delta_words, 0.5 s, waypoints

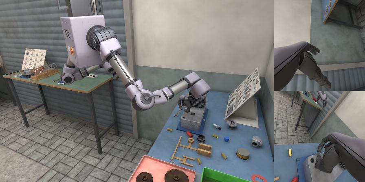R 257 580 941, -3 100 4, -33 -5 94, 5, tips 15 31 108, 22 57 110, 5 45 62, -12 43 56, -28 40 50. L -153 538 1465, -11 74 67, -96 8 -25, 96, tips 15 12 123, 26 -105 124, 5 -106 125, -16 -106 122, -40 -102 103. Base. Camera 707, -2 42 91, 100 6 0

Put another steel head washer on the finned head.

R right 113 up 86 away 87 cw 17 close 5t501505498i500495497m500500500r500499500l500499501 L right 0
